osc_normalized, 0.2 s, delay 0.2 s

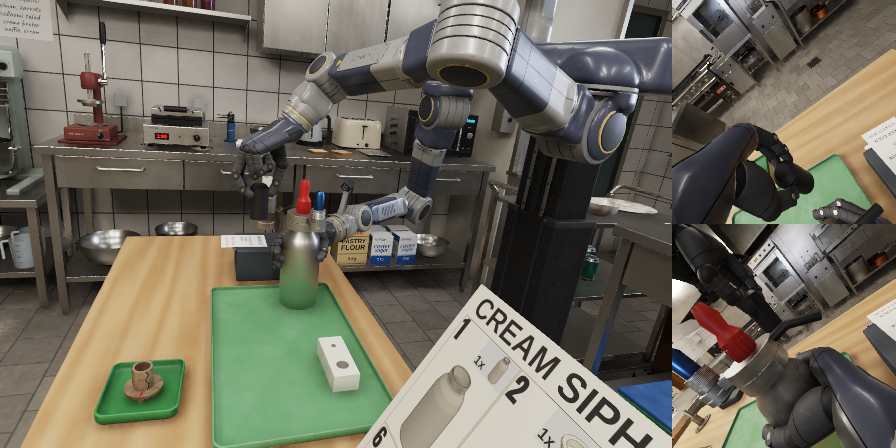R 482 21 957, 28 94 -18, 96 -28 2, 62, tips 16 11 124, 21 93 126, 5 83 124, -13 89 121, -27 96 107. L 560 -8 1077, 0 0 -100, -100 -2 0, 25, tips 15 -28 124, 24 -68 125, 6 -67 125, -10 -43 56, -22 -42 51. Base. Camera 664 758 1266, -30 -90 -30, -95 29 9

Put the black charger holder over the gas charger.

[0.000, 0.000, 0.000, 0.000, 0.000, 0.000, 0.03, 0.000, 0.000, 0.000, 0.000, 0.000, 0.000, 0.000, 0.000, 0.000, 0.000, 0.000, 0.000, 0.000, 0.000, 0.000, -0.198, 0.127, 0.163, -0.003, -0.004, -0.421, 0.79, 0.000, 0.000, 0.000, 0.000, 0.000, 0.000, 0.000, 0.000, 0.000, 0.000, 0.000, 0.000, 0.000, 0.000, 0.000, 0.000, 0.000, 0.000]
